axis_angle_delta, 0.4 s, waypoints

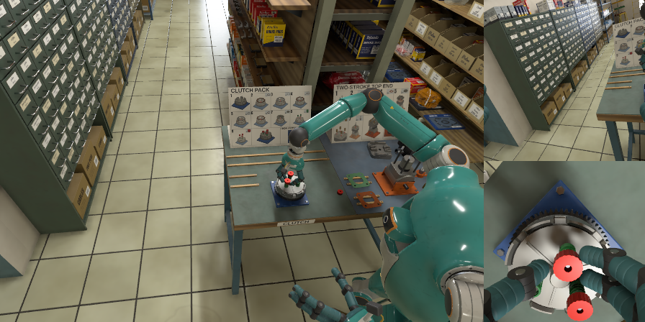R 526 -168 108, 2 -1 -100, 97 -22 2, 25, tips 0 -22 145, 12 21 146, -12 21 146. L 361 335 337, 81 -58 -7, -56 -75 -36, 126, tips 0 75 145, 12 -74 147, -12 -74 147. Base. Camera 445 679 1011, 23 -68 -70, -93 -36 4

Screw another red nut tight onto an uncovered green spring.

right position: 0.1 -0.2 0.1; rotation: -0.02 0.02 1.00 51.1; gripper: 2.5; thumb: 0.0 0.1 0.0; index: 0.0 0.0 0.0; middle: 0.0 0.0 0.0
left position: 0.0 0.0 0.1; rotation: 0.42 -0.71 -0.57 0.1
base: 0.0 0.0 0.0
